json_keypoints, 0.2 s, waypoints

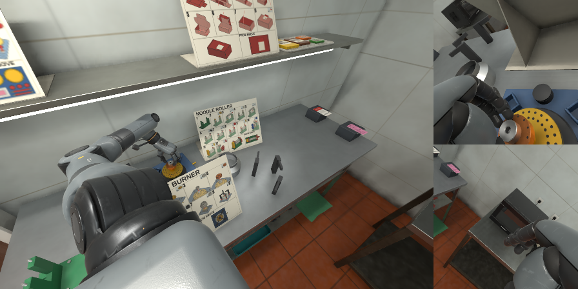R 510 -329 586, 0 0 -100, 100 0 0, 96, tips 17 -13 122, 29 106 123, 6 107 125, -18 107 121. L 231 673 117, -2 1 -100, -73 69 2, 33, tips 16 -22 123, 26 -71 124, 6 -71 124, -13 -40 66. Base. Head 54 43. Camera 98 68 768, 43 60 -68, 81 -58 0
{"right": {"points": [510.5, -329.3, 706.4, 452.4, -329.4, 586.5, 568.4, -329.3, 586.4], "thumb": [16.8, -12.7, 121.9], "index": [29.1, 106.0, 123.5], "middle": [5.6, 107.0, 124.6], "ring": [-18.0, 106.8, 121.1]}, "left": {"points": [233.5, 672.0, 236.6, 211.6, 691.1, 117.2, 250.4, 654.4, 116.1], "thumb": [16.5, -21.5, 123.0], "index": [25.8, -71.4, 124.4], "middle": [5.6, -71.4, 124.5], "ring": [-13.1, -40.0, 66.2]}, "base": [0.0, 0.0, 0.000], "head": [0.951, 0.749]}

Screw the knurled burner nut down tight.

{"right": {"points": [511.0, -329.5, 706.4, 453.0, -329.6, 586.4, 569.0, -329.5, 586.5]}, "left": {"points": [231.0, 670.2, 237.5, 204.5, 679.5, 117.8, 255.6, 663.0, 117.2], "thumb": [16.6, -21.4, 123.1], "index": [25.9, -71.3, 124.4], "middle": [5.6, -72.0, 124.5], "ring": [-13.1, -40.0, 66.8]}}
